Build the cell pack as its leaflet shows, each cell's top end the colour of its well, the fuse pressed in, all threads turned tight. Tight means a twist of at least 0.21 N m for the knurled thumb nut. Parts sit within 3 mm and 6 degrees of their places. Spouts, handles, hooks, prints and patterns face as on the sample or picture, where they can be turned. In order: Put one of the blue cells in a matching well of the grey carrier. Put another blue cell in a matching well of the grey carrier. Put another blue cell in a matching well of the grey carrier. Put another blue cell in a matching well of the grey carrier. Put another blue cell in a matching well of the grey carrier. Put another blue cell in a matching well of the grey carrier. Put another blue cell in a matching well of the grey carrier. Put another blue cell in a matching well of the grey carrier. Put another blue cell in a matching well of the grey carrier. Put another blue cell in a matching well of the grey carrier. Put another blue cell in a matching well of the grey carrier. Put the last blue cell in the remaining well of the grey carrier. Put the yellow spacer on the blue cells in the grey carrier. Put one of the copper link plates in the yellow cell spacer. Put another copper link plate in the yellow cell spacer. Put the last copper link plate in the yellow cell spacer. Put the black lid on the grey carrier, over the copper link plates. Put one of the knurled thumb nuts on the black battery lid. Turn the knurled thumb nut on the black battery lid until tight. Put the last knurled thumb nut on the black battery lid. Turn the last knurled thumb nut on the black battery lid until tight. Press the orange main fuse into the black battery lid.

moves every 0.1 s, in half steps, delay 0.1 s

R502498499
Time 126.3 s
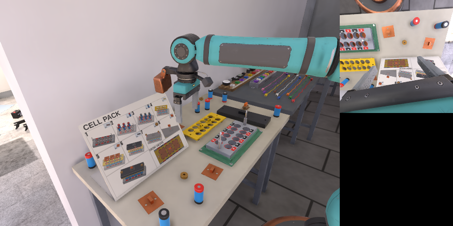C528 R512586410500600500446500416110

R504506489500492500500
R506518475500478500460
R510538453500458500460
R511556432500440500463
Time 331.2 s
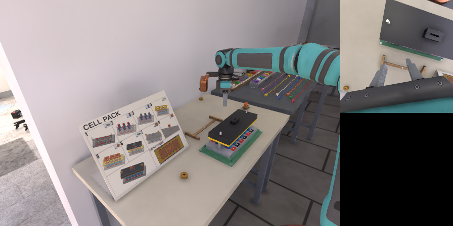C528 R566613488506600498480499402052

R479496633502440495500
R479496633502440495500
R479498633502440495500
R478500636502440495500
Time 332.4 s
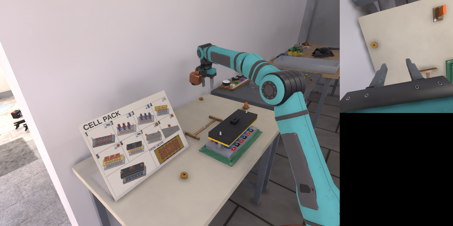C528 R555616558510599511577499436052

R479556611505444497500
R482562589505450497500
R486562567506456499500
R490560543506464499500
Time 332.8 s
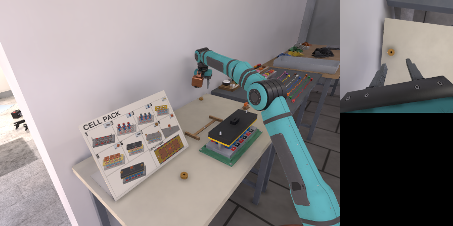C528 R551625578507598517594499465052

R494556528504468500500
R496552515503474501500
R497544508503478501500
R499528503
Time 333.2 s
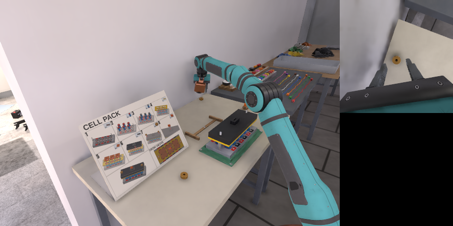C528 R550637585503598521599500487052

R499512498502494499500
hold
hold
hold
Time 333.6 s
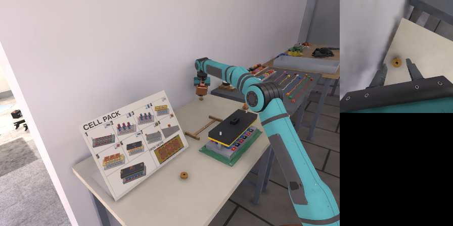C528 R550640585503598521600499491052

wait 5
R499512494
R498528492
R498542492
R497542495
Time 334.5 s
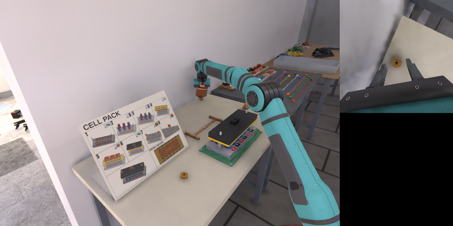C528 R550644585503598522600499491052

R498534496
R499522498
R501510497
hold
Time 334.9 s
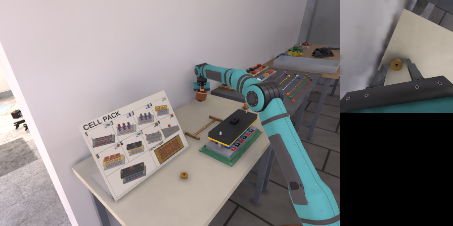C528 R549649585503598522600499491052

hold
R499496498500500500460
R499496498500500500460
R499496498500500500460
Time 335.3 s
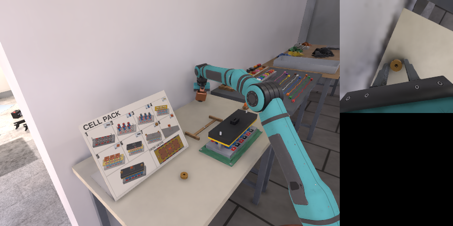C528 R550649585503598521600499491029

R501496497500500500490
R501496497500500500490
R501496497500500500490
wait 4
R500478496
R499458494500502500500
R500436491500504500500
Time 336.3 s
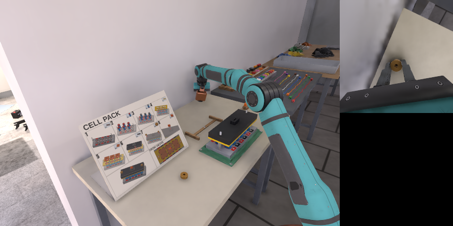C528 R550649585503598521600499491029

R500428487500506500500
R500424482500506500500
R500420473502506499500
R499414458502506499500
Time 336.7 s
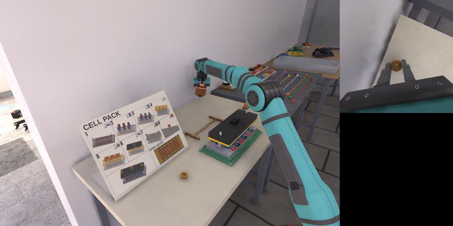C528 R550637583503598521599499487029

R501410439500508500500
R501412415500510500500
R501414397500510500500
R501426379500510500500
